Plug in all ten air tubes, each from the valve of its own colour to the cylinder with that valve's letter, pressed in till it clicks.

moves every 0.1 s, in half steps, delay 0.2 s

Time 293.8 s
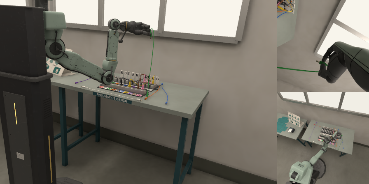C517 R523518634595517472530491595000t522542628i525567631m508554575r487552567e449590609

hold
hold
hold
hold
hold
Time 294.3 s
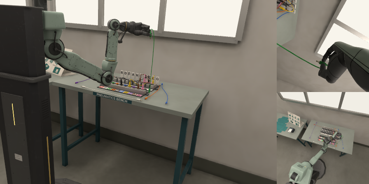C517 R523518634594517472530491595000t522542628i525567631m508554575r487552567e449590609

hold
hold
R487500499500502500500
R474500498500506500500
R464500500500508500500
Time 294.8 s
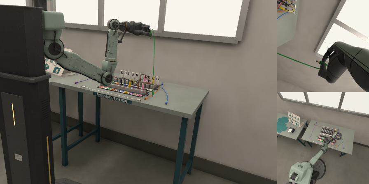C517 R523518634594517472530491595000t522542628i525567631m508554575r487552567e448590610

R457500500499510498500
R451500499499512498500
R447500497502514499500t501508497i501490494m500500501
R437500497502514499500t502510496i502489492
R431502498500514500500t502512495i503487491
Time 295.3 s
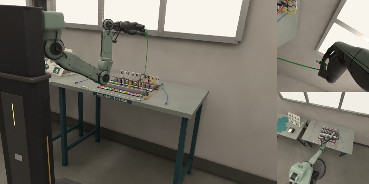C517 R510518633591516462539491591000t522542628i525567631m508554575r487552567e439592617

R424500498500514500500t502514494i503486491
R417500496500514500500t503515493i500485490
R410500496502514499500t504516492i498484490
R403502496502514499500
R395502494500514500500t505517492
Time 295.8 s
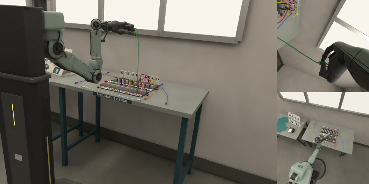C517 R490519632587516453549490587000t520543628i526566630m508554576r487552567e421593627

R390502495501514502500
R385506494501514502500
R382514493500514500500
R395538494498512501500
R415562495499512503500
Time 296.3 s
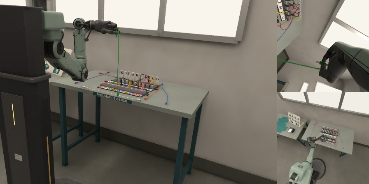C517 R460520629581516443559489580000t520543628i525566630m508554576r487552567e392596633

R447582497499514503500
R476592500499514503500
R493592500498514504500
R498586501499512503500
R501578502500512500500
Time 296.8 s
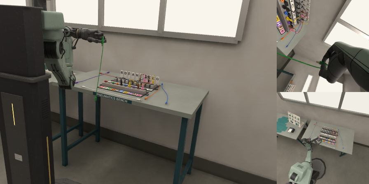C517 R443543628573517433568491572000t520543628i525566630m508554576r487552567e382613619

R503572505498508501500
R507556529499494503500
R514542556499478503500
R516542574499470503500
R520546583499468503500
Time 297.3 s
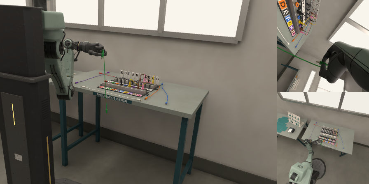C517 R445560635574517435567492574000t520543628i525566630m508554576r487552567e383623607

R524552595499466503500
R526556603499464503500
R526560606499466506500
R526564606499466506500
R526568599499466503500
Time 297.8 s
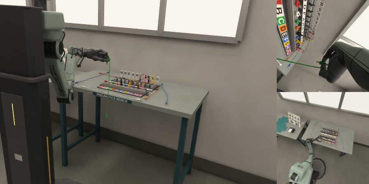C517 R451574659588518457545494589000t520543628i525566630m508554576r487552567e387626601

R523574588501466504500
R519576571501468504500
R515574555501468504500
R509570535501470504500
R504562517501474504500
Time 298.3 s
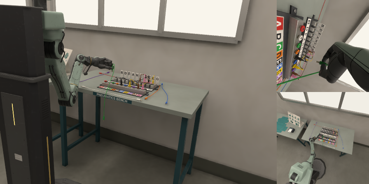C517 R458596686596522485516497599000t520543628i525566630m508554576r487552567e391630594

R502548506501480502500
R502532499501486502500t505515492i503485491
R502520499501490502500t505511495i502489494m500501499
R500512500500494500500t504507497i501493496
Rm500500499
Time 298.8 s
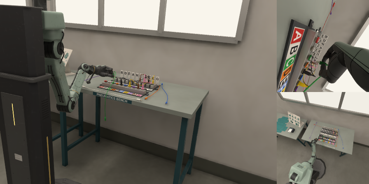C517 R459608688597524501500497600000t520543628i525566630m508554576r487552567e391635584

hold
hold
hold
hold
hold
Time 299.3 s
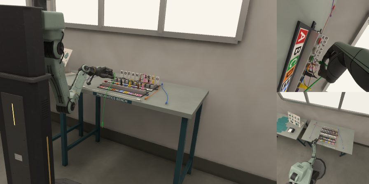C517 R459609688597524502498497600000t523542628i525567631m508554575r487552567e391635583

hold
hold
hold
hold
hold
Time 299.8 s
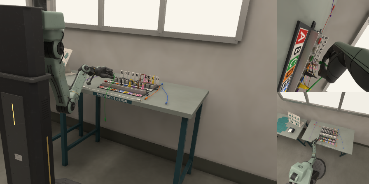C517 R459609688597524502498497600000t523542628i525567631m508554575r487552567e391635583

hold
hold
hold
Rt500507497i502492495m500500501
hold
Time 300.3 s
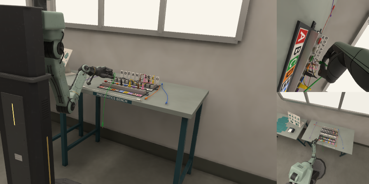C517 R459609688597524502498497600000t523542628i525567631m508554575r487552567e391635583

hold
hold
hold
hold
hold
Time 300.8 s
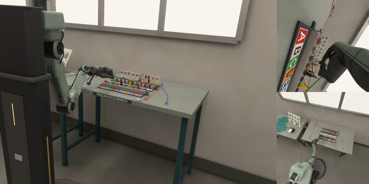C517 R459609688597524502498497600000t522542628i525567631m508554576r487552567e391635583

hold
hold
hold
hold
hold
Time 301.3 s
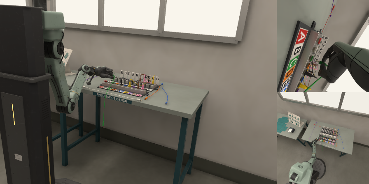C517 R459609688597524502498497600000t522542628i525567631m508554576r487552567e391635583

hold
hold
hold
hold
hold
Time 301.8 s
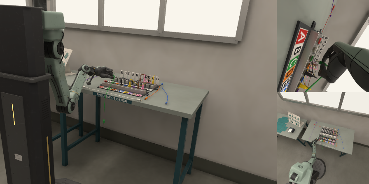C517 R459609688597524502498497600000t522542628i525567631m508554576r487552567e391635583

hold
hold
hold
hold
R500504500503494498500
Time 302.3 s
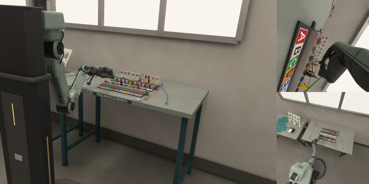C517 R459609688597524502498497600000t522542628i525567631m508554576r487552567e391635583

R499508498504488495500
R498508497504486492500
R499508498505486494500
R497510499505484494500
R499508498504486492500
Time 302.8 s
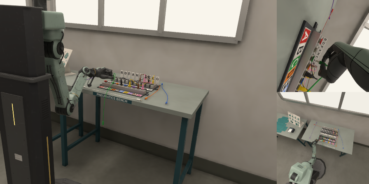C517 R458611688597520511490494599000t522542628i525567631m508554576r487552567e391637577

R501508497502492496500
R500508500
R501508502
R500506500
R500504500
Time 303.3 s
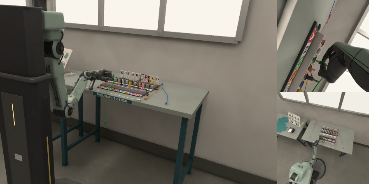C517 R458613689597516520481492598000t522542628i525567631m508554576r487552567e391638572

R500502500
R500502500
hold
hold
hold
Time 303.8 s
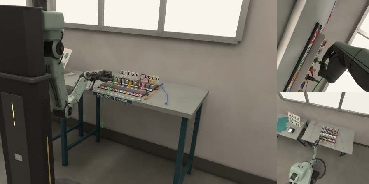C517 R458614689597516520481492598000t522542628i525567631m508554576r487552567e391638572

hold
hold
R500504500t500509496i501491494r500499501
R500508500t501512495i502488493
R500510500t501515493i503485491
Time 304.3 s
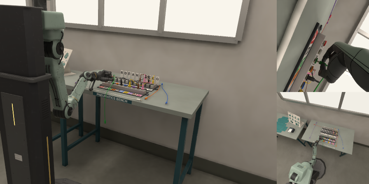C517 R458614689597516520481492598000t521542628i525567631m508554576r487552567e391638572

R500512500t502517491i503482488
R500514500t503520489i503480486
R501516502t504522487i505477483
R501518502t506524485i505475481
R501514502t506525484i505474480
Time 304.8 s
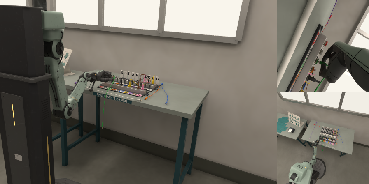C517 R458615689597516520481491598000t519544628i525567631m508554576r487551568e391639571

R500514500
hold
hold
hold
hold
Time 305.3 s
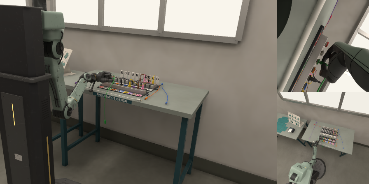C517 R458616689597516520481491598000t519544628i525567631m508554576r487551568e391639571

hold
R501506502t507524485i506475480
R501500502t505518490i504480486
Rt501506497i501493496
Rt500499500i500501500
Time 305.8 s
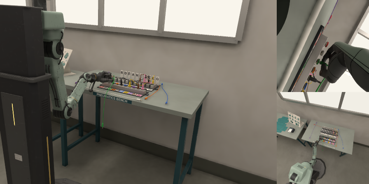C517 R458616689597517520481492598000t519544628i525567631m508554576r487551568e391639571

hold
Rt500499500i500501500
Rt500499500i500501500
Rt500497500i500503500
Rt501493500i499508499m500499504r500499503
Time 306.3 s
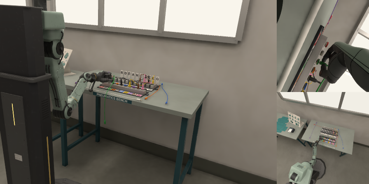C517 R458616689597516520481492598000t519542628i524569632m508554576r487551568e391639571

Rt502494500i499506499m500498508r500498507
Rt503498500m500498509r500497508
R500498500501502502500t502501501i500499500m500500508r500499507
R502492499503508508500i500499500m500500506r500500505
R504486499506514515500r500500503
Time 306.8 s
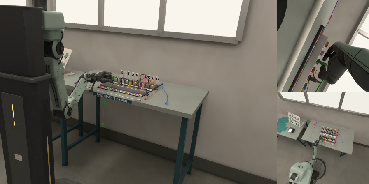C517 R458616689597517519482491598008t521537628i524575631m508552585r487548576e391638571

R504482502508518519500t501501500r500500502
R506484501509518520500
R504484499509518520500
R504484499507516517500
R503492501505510511500
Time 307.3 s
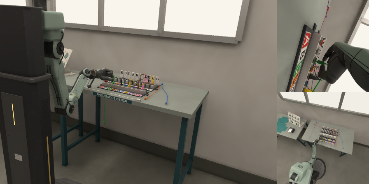C517 R459613688595531507498483599006t522538629i524575631m508552589r487549579e392636580

R500498500
hold
Ri500498500
Rt500504500i501495500
Ri501495500
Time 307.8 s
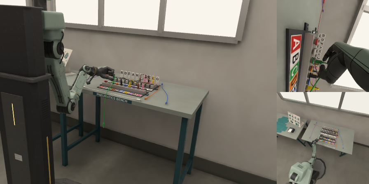C517 R460611688593537503505480598006t522538629i524575631m508552589r487549579e392635583

Rt500504500i501495500
Rt500503500i500495500
Rt500503500i500495500
Rt500503500i500498500
Rt501503498i501496498
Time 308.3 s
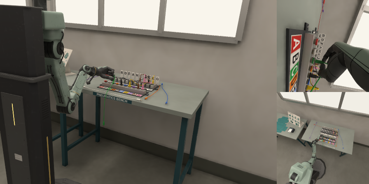C517 R460611688593537503505480598000t522543629i524568631m508552589r487549579e392635583

Rt502511494i503488493m500500497r500500497
Rt503518490i504482489m500500496
Rt503521488i503480486r500500496
R500506500t504521487i503480486m500500496r500500497
R500510500m500500496r500500497
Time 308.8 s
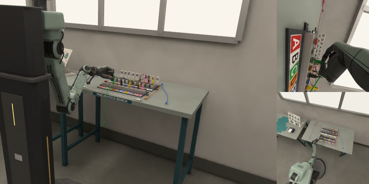C517 R460611688593537503505480598000t522546628i526564630m508552586r487549577e392635583

R500512500m500500496r500500497
R500516500m500500496r500501497
R502520499
R502524499m500500496r500501497
R502526499
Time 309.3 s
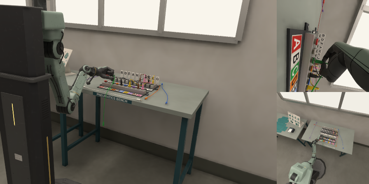C517 R460612688593537503505479598000t520547627i525564630m508552580r487549572e392635582

R502530499496500501500t505520489m500501498r500501497
R502534499
R502538499
R503540498
R503542498
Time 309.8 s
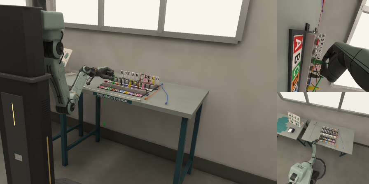C517 R459613688593537503505479598000t519548627i525566630m508553576r487551568e392635582

hold
R501534497
hold
hold
R501518497
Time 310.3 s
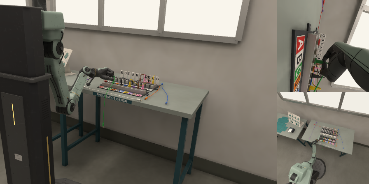C517 R460614688593537503505478597000t519549627i525567630m508553576r487551568e392636581

R501504497m500501499r500501499
R501502497t505511493i503485491m500500502r500500502
R501502497t504498499i501499497m500500507r500499506
Rt503489502i499509500m500497510r500496509
Rt502488502i498511500m499499509r500497508
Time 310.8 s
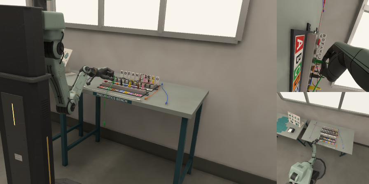C517 R460613688593538503505480598000t520548627i525566630m508553577r487551569e392635582

Rt501488502i498510501m499500507r500499506
Rt500495501i499504501
Rt500499500
R497500499t499500500
R490496500t500500499
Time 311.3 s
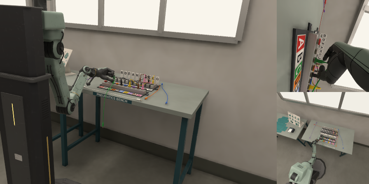C517 R460614687593537502505481598011t522535629i523578631m508552589r487548579e392635582

R483490500
R477482499
R473476499t500500501
R464470500
R458468499
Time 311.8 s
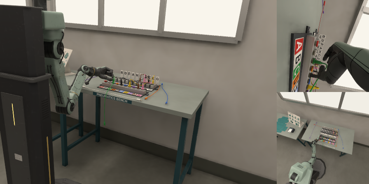C517 R456611687593537503505481598011t522535628i523578631m508552589r487548579e390635583

R456468499
R460468498
R476480500
hold
hold
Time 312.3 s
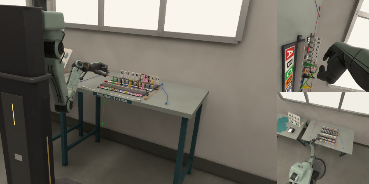C517 R444602687593537503505481598011t522535629i523578631m508552589r487548579e387634586

hold
hold
hold
hold
hold
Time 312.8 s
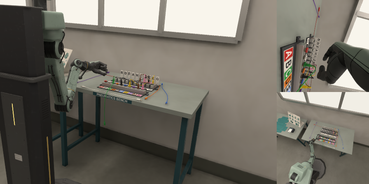C517 R444602687593537502505481598011t522535629i523578631m508552589r487548579e387634586

hold
hold
hold
hold
hold
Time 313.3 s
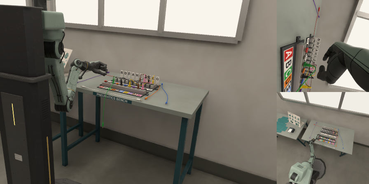C517 R444602687593537502505481598011t522535629i523578631m508552589r487548579e387634586

hold
hold
hold
hold
hold
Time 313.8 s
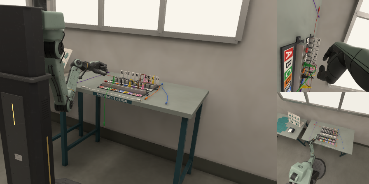C517 R444602687593537502505481598011t522535629i523578631m508552589r487548579e387634586

hold
hold
hold
R492502481500504500500t500498500i500501500
R483506461500506500500i500502500
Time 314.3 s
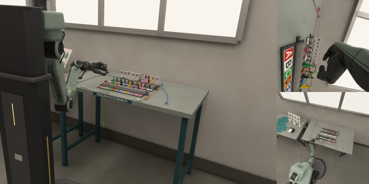C517 R444602687593537502505481598011t522535629i523578631m508552589r487548579e387634586

R475510445501508497500
R469510434501512497500
R464516423499514498500
R461522410497516499500
R459532400497516499500
